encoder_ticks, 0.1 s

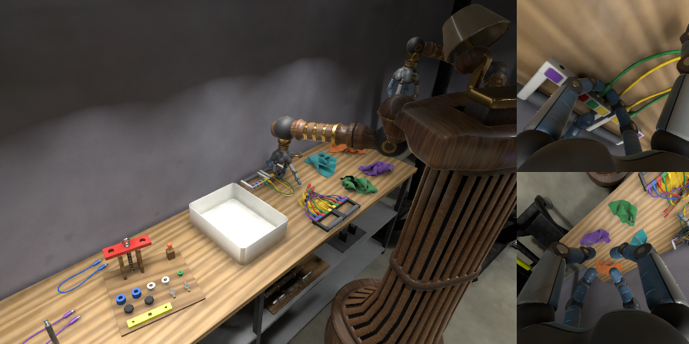R joints 47 106 -70 113 113 -101 36, 569 -155 526, 0 0 -100, 81 58 0, 44, tips 0 -32 178, 31 0 179, 0 31 178, -32 0 179. L joints 48 83 -118 76 87 -66 64, 728 425 20, -5 7 -100, -83 -55 0, 163, tips 0 148 155, 14 5 177, 0 -34 132, -14 8 177. Torso joints 400. Base. Camera -901 1089 1170, 80 -26 -54, -28 -96 5
2583,3257,1251,3339,3333,904,2457,44,0,-32,178,31,0,179,0,31,178,-32,0,179,2597,2990,708,2910,3036,1300,2778,163,0,148,155,14,5,177,0,-34,132,-14,8,177,400,0,0,2048

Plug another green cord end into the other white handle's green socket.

2582,3257,1250,3337,3333,903,2457,44,0,-32,178,31,0,179,0,31,178,-32,0,179,2597,2988,709,2902,3034,1303,2773,163,0,148,155,-1,0,168,0,-34,133,1,-1,168,400,0,0,2048
